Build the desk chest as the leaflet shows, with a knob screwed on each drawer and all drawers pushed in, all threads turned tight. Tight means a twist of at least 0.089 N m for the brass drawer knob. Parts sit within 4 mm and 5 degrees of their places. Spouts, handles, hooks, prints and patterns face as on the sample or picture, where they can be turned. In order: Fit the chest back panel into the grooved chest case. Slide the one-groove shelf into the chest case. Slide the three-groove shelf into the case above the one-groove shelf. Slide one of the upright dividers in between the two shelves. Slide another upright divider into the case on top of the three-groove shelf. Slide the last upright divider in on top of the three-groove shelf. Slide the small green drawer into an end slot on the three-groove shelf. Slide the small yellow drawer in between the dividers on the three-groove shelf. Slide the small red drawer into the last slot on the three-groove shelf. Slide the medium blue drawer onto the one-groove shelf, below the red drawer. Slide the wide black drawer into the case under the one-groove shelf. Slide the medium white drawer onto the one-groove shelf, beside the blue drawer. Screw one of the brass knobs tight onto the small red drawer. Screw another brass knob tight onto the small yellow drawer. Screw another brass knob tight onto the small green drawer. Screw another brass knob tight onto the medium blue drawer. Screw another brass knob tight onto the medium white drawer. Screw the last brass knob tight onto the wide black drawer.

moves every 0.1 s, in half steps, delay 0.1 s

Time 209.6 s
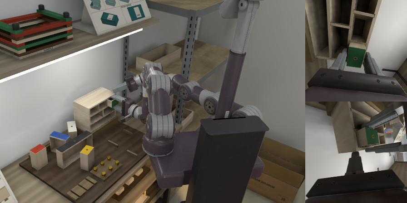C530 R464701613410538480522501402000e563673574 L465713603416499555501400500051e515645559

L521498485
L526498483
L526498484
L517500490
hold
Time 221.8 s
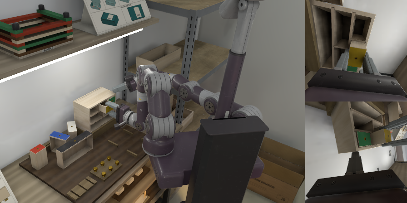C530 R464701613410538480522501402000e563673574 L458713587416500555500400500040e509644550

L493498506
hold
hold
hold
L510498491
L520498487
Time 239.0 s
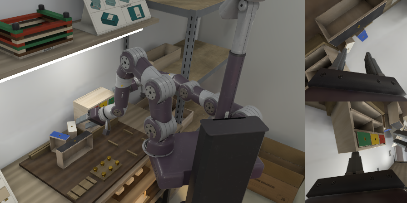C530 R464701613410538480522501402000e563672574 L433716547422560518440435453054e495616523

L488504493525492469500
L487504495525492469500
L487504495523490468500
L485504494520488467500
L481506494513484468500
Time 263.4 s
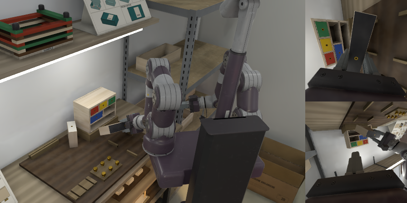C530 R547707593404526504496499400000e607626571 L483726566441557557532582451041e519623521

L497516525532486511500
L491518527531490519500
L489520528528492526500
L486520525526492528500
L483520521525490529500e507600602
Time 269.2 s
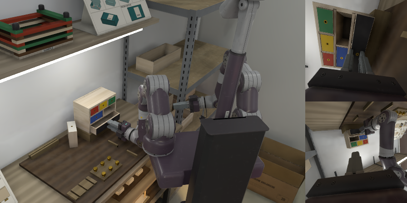C530 R547707593404526504496499400000e607626572 L462737584416501554500600499020e512668549

L474498516
L474498516
L477498514
L483498510
L501498496
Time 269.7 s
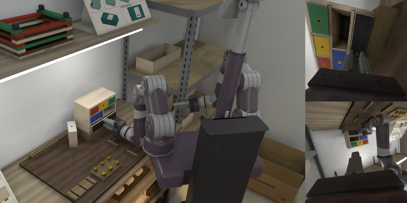C530 R547707593404526504496499400000e607626572 L455738588416501554500600499020e507669549

Re500500494 L522500483496502500500
L525502480483506500500
L517502483470510499500
L509504484465512497500
L507504483462512498534
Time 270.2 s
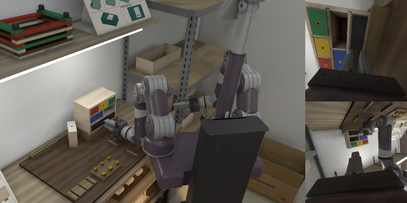C530 R548707593404526504496499400000e608627571 L458738585418507557500599487020e507665549

L506502481462514498500
L504500478462516498500
L502498475462516498500
L502496475462516498500
L500494472465516497500
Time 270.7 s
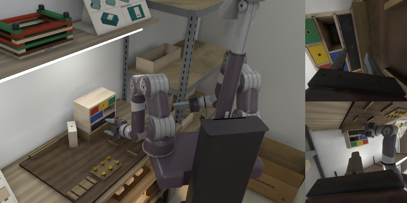C530 R547707593403526504496499400000e608627571 L459739581426529560498589455054e503653544

L497490469465518497500
L494488467465520497500
L492486467465520495500
L491484464465522495500
L487482462467522496500
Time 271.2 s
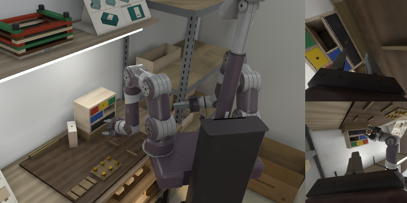C530 R547707593403526504496499400000e608627571 L458737573437551559491570430054e497638536

L483480463467522497500
L480480464466520499500
L477480465464520503500
L477480467464518505500
L474478468465518506500
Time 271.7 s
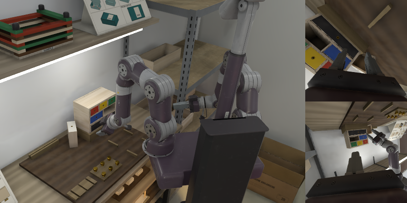C530 R547707593404526504496499400000e608627571 L453733564449569551477546414054e493624525

L473480470465520506500
L470480473466520504500
L469482475467520502500
L468482478468524500500
L466484482468526498500
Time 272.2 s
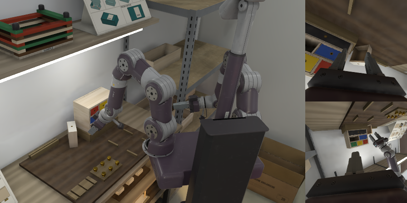C530 R547707593404526504496499400000e608627571 L446728557454581537459517410054e493616519

L463484485468526498500
Re501500498 L462486487471526497500e471486508
L466488493476526495500
L470494494483524495500
L472498495484524496500
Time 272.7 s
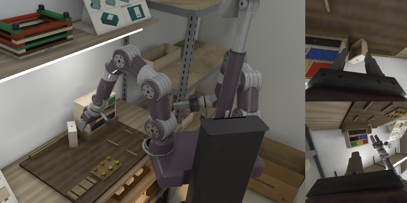C530 R547707593403526504496500400000e608627571 L436724554464590524439497421054e487612519

L466496499486528492500
L463496507487534488500
L459498516492538488500
L460502519496538488500
L461506523498538488500
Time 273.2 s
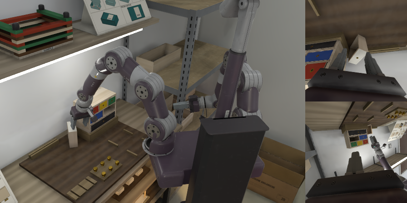C530 R547707593404526504496500400000e608627571 L427724556478595521419494441054e479616520

L462506526501536492500
L470506520501528496500
L482502512503518499500
L493500506
hold
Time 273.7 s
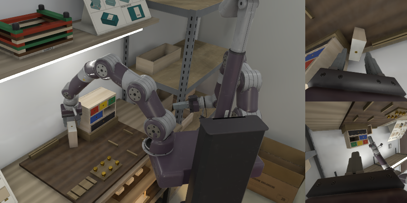C530 R547707593404526504496499400000e608627571 L418726561491596525406500466054e471625522

L503498499
hold
L503500499
L501510503
L502522505499502502500
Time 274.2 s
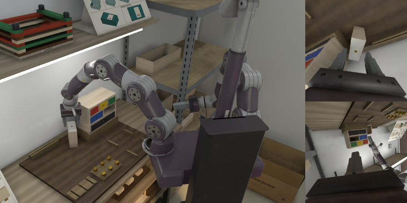C530 R547707593404526504496499400000e608627571 L418727562491596526406500466054e470625522

L501530509
L499530508
L497530507
L498522506
L501512503
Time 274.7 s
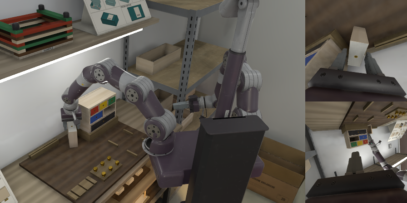C530 R547707593404526504496499400000e608627571 L417735564491596525405499467054e468631524

hold
hold
L503498499500500500460
L503498499500500500460
L501498498500500500460
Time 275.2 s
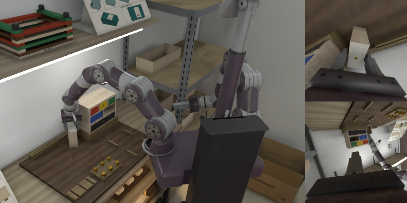C530 R547707593404526504496500400000e608627571 L417736564491596525405499467041e467632525

L501496498500500500490
L503496497500500500490
L503496499500500500490
L503498499
hold
hold
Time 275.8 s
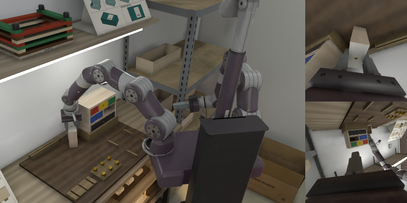C530 R547707593404526504496499400000e608627571 L417736564491596525405500467040e467632525

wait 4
L503496499
L504496500
hold
hold
L503494499
L503480497
L504464495499496502500
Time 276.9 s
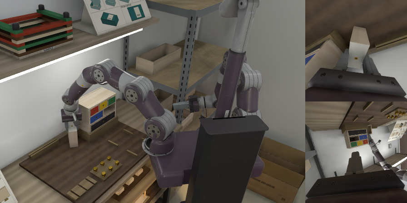C530 R547707593404526504496499400000e608627571 L417736564491596525405500467040e467632525

L513454484496484505500
L523454470493472506500
L530458463491464507500
L533460461493460506500
L538464464498460506500
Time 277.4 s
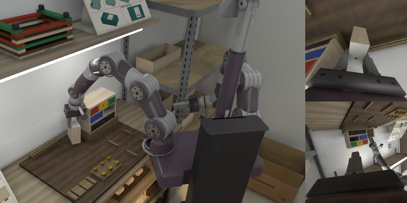C530 R547707592404526504496499400000e608627571 L422725559482597518414493449040e474621523

L542466465503460503500
L546470471508462501500
L549474474513462501500
L552480478514462501500
L552484482517462500500
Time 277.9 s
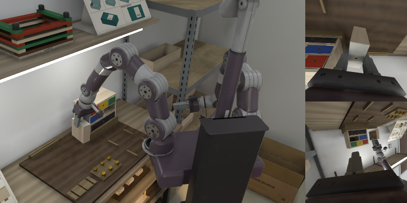C530 R547707593404526504496499400000e608627571 L433718551473595517438496422040e486610518

L555488487519464501500
L558492489520464499500
L561496494520466499500
L561498499522466498500e530484495
L565504505525468497500
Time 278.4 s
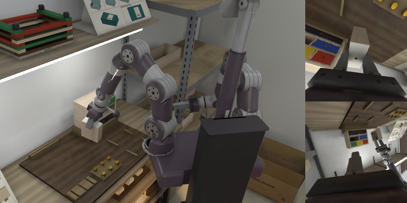C530 R547707593404526504496499400000e608627571 L447716548467591523466511407040e497604513

L565506509527470498500
L568512514527472496500
L567512516530474495500
L565516522533476494500
L564518528533478492500
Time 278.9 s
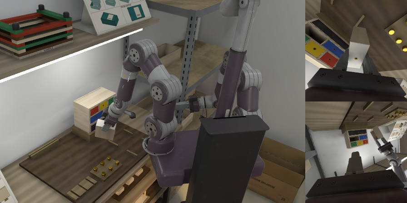C530 R547707593404526504496499400000e607627571 L463718551461585536492535407040e503604513

L564522534534478496500
L564524539533478503500
L555522541532480513500
L544520541529482520500
L536516540530484521500
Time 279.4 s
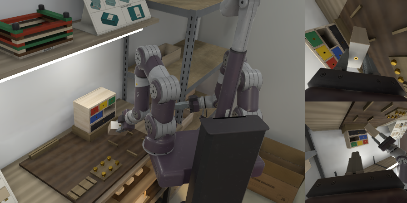C530 R547707593404526504496499400000e607627571 L478724561450571550508561421040e509612525

L529512540531484519500
L522510537532482517500
L517508537532480513500
L512506535532478511500
L508504533532476511500
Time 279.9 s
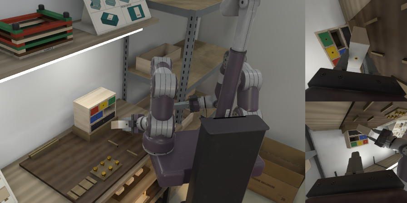C530 R547707593404526504496499400000e607627571 L484728571432547556509581442040e523630540

L503500529532478511500
L501498529533478509500
L496496526533476509500
L494494526531476508500
Re501500498 L490492524530476510500e516542541
